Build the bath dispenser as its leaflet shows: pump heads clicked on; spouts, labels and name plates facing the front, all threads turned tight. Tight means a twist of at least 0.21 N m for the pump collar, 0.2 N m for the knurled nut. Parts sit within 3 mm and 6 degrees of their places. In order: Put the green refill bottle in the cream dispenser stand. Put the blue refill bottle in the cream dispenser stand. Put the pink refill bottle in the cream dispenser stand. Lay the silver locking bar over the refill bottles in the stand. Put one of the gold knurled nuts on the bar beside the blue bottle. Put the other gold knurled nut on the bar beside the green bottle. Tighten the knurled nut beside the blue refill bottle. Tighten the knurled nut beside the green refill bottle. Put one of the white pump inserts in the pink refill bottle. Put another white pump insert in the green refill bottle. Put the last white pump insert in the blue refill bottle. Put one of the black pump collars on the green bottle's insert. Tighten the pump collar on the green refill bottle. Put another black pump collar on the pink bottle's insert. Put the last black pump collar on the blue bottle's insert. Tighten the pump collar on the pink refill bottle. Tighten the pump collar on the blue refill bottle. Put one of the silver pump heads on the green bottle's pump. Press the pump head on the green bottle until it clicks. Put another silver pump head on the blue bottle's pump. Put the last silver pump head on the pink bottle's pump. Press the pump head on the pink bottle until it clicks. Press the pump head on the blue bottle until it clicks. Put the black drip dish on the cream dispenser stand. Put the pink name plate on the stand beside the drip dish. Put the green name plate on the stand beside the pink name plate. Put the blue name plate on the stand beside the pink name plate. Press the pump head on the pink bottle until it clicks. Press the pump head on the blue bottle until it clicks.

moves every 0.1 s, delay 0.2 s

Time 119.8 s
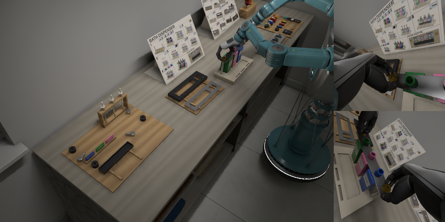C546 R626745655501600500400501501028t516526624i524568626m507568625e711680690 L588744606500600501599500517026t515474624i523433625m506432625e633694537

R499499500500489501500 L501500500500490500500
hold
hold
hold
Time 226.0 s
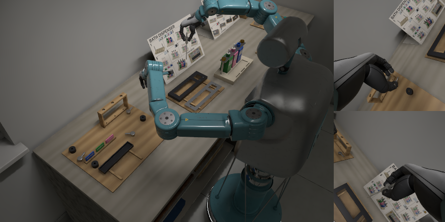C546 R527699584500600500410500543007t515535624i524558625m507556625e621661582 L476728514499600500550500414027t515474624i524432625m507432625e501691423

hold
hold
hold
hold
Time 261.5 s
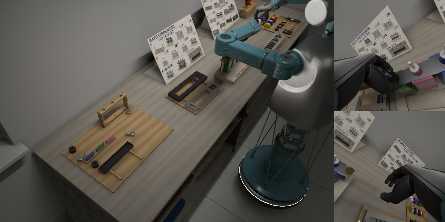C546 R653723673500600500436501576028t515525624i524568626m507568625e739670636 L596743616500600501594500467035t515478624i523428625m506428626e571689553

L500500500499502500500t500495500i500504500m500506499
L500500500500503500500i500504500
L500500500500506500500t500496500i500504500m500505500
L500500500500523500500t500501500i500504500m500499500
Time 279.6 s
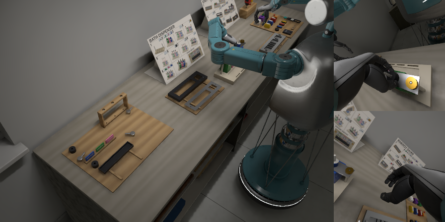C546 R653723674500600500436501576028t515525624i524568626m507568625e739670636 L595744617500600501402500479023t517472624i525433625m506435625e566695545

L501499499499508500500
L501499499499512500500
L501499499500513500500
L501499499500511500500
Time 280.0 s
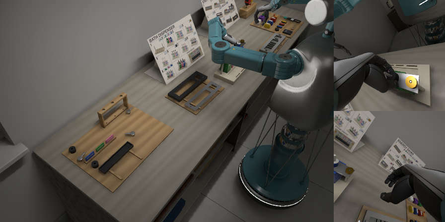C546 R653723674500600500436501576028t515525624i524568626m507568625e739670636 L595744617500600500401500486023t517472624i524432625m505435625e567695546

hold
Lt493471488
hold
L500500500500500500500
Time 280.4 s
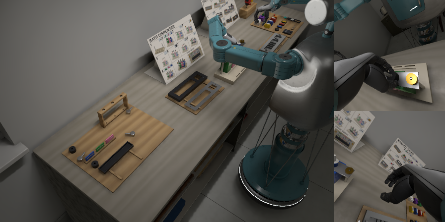C546 R653723674500600500436501576028t515525624i524568626m507568625e739670636 L595744617500600500400500496023t518472624i523432625m505435624e569695549

Lt491471488
hold
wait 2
Lt493473489
Lt495487496i500508498m501505498
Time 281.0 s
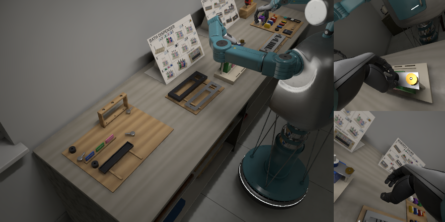C546 R653723674500600500436501576028t515525624i524568626m507568625e739670636 L595744617500600500400500495024t518472624i524432625m505435625e569695549

Lt500501500i500499500m500499500
L500499499
Lt499501500i499499500m500498500
Lt499501500i500498500m500498500
L500500500t499503500i500497500m500497500
Lt499503500i500497500m500496500
Li500499500
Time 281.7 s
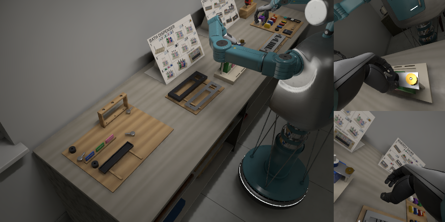C546 R653723674500600500436501576028t515525624i524568626m507568625e739670636 L595744617500600500400500496029t518475624i523429626m505432625e569695549

Lt499502500i500501500m500499500
Lt499501500m501500500
L500492500t498501500m501500500
L500480500m501499500
L500469500500499500500
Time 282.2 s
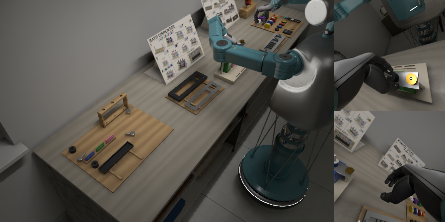C546 R653723673500600500436501576028t515525624i524568626m507568625e739670636 L595744617500600500400500496034t517478624i524428626m505429625e569695550

L500463500500496500500m501499500
L496465499500492500500
L490473498500487500500
L484483497500483500500e488489482
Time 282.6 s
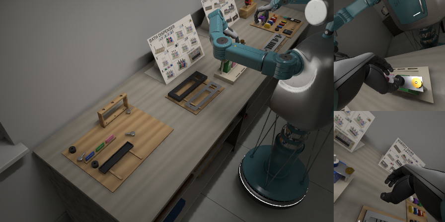C546 R653723674500600500436501576028t515525624i524568626m507568625e739670636 L595732617500600500400500493035t515478624i524428626m506428625e568690549

L479490496500482500500
L476496496500482500500
L476499496500482500500
L476502496500483500500
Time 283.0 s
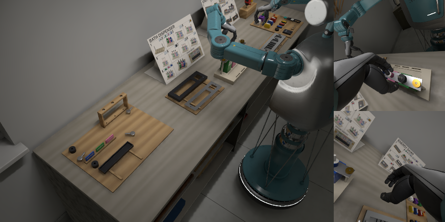C546 R653723673500600500436501576028t515525624i524568626m507568625e739670636 L589724616500600500404500471035t515478624i524428626m506428625e564686543

L476504495500483500500
L475505495500482500500
L476506496500482500500
L477507496500483500500
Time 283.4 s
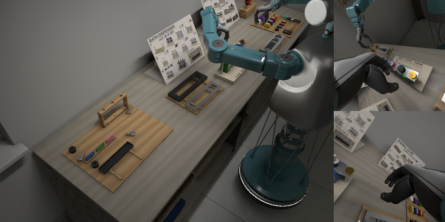C546 R653723674500600500436501576028t515525624i524568626m507568625e739670636 L579724614500600500415500448035t515478624i524428626m506428625e560686535

L478507496500484500500
L483505497500488500500
hold
hold
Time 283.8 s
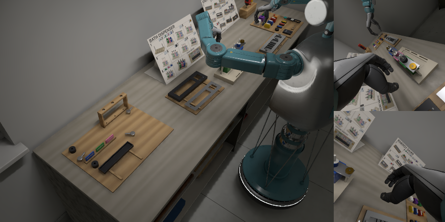C546 R653723674500600500436501576028t515525624i524568626m507568625e739670636 L569727612500600500431500428035t515478624i524428626m506428625e557688527

hold
L500500500
Le500496499
B499505503
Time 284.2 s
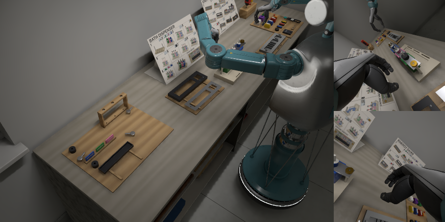C546 R653723674500600500436501576028t515525624i524568626m507568625e739670636 L567728612500600500435500424035t515478624i524428626m506428625e557688526

B497513507
B496522511
B494530515
B492538519
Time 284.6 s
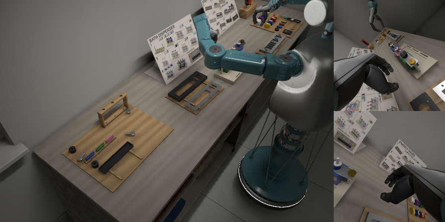C546 R648723671500600499435501576028t515525624i524568626m507568625e736670635 L563728608500600500436500424035t515478624i524428626m506428625e555687523

B490544523
B489550526
B488555529
B487560531
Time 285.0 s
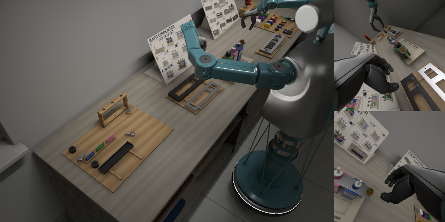C546 R625723656500600499430501571028t515525624i524568626m507568625e717670626 L544728588500600500440500420035t515478624i524428626m506428625e542687505

B485563533
B485565534
B485567534
B485567534
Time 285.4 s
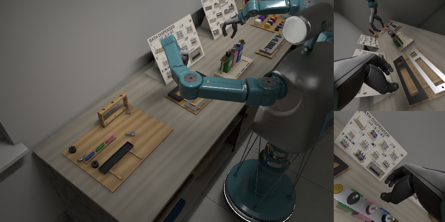C546 R591723630501600500423501564028t515525624i524568626m507568625e687670610 L517728554500600500449500414035t515478624i524428626m506428625e524687472

B485565534
B485563533
B486561532
B487556530
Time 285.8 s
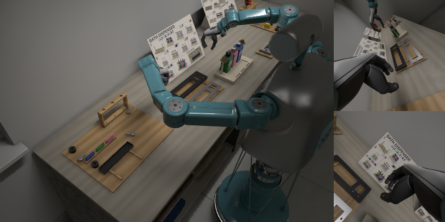C546 R557723598501600500417501556028t515525624i524568626m507568625e655670589 L492728515500600500458500409035t515478624i524428626m506428625e508687434

B489551527
B490545523
B492539519
B494531516
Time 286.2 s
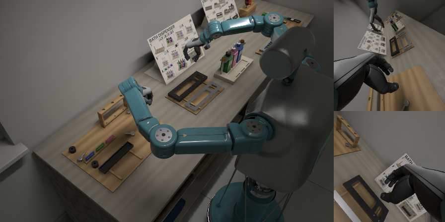C546 R532723569501600500412501548028t515525624i524568626m507568625e629670568 L475728480500600500466500406035t515478624i524428626m506428625e497687400

B495523512
B497515508
B499507504
B501504503
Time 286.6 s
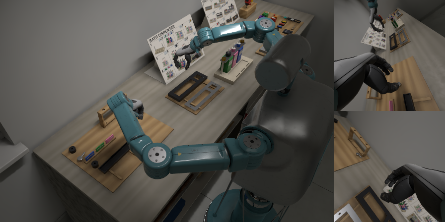C546 R521723553501600500410501544028t515525624i524568626m507568625e616670554 L467728462500600500471500404035t515478624i524428626m506428625e493687381

B503509505
B506518509
B508527514
B510535518
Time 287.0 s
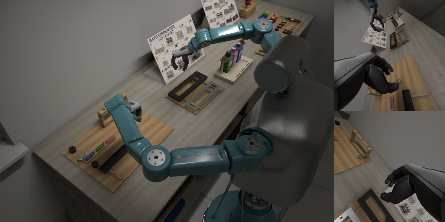C546 R517723550500600500410501543028t515525624i524568626m507568625e612670552 L464727458500600500472500404035t515478624i524428626m506428625e491687376

B513542521
B515548525
B516553528
B517558530
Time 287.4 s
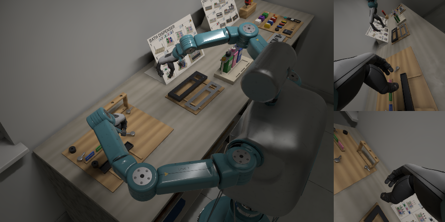C546 R496723533500600500407501537028t515525624i524568626m507568625e593670542 L449727439500600500478500403035t515478624i524428626m506428625e481687361

B518562532
B518564533
B518565534
B519565534
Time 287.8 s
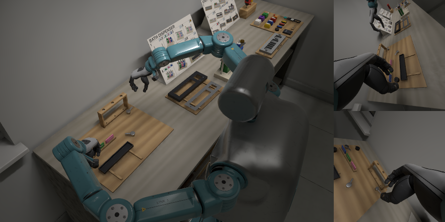C546 R464723504501600500404501528028t515525624i524568626m507568625e561670524 L426728406500600500487500401035t515478624i524428626m506428625e467687332

B519565534
B519564533
B518561532
B517557530
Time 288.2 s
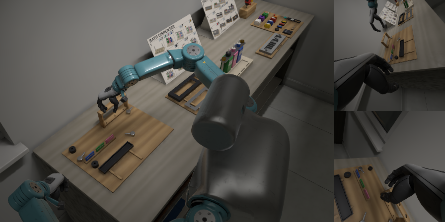C546 R432723469501600500402501518028t515525624i524568626m507568625e527670498 L405728367500600500498500400035t515478624i524428626m506428625e454687298

B515552527
B514547524
B512540521
B510533518
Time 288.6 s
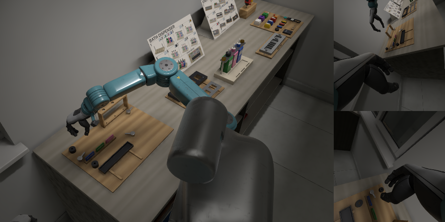C546 R409723436501600500400501509028t515525624i524568626m507568625e499670473 L391728332500600500507500400035t515478624i524428626m506428625e445687267

B508526514
B506518510
B503509505
hold
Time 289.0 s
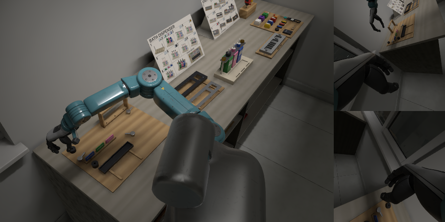C546 R397723417501600500400501504028t515525624i524568626m507568625e484670457 L384728312500600500512500401035t515478624i524428626m506428625e441687248

hold
hold
hold
hold
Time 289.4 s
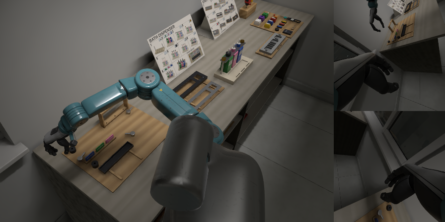C546 R396723416501600500400501504028t515525624i524568626m507568625e481670454 L384727311500600500512500401035t515478624i524428626m506428625e441687245

hold
hold
R498508509500502500500t500496500i500505500m500505500
R495517519500505500500t500494500i500507500m500507500
